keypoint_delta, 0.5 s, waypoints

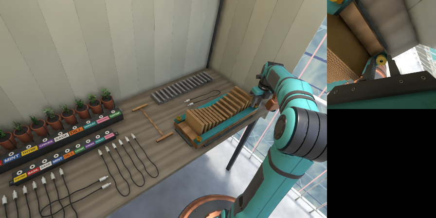R 549 738 799, 0 100 0, 96 0 26, 31. Base. Camera 805, 2 70 71, 100 -3 0

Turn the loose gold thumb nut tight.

R499499500545501463458501538 B500500500
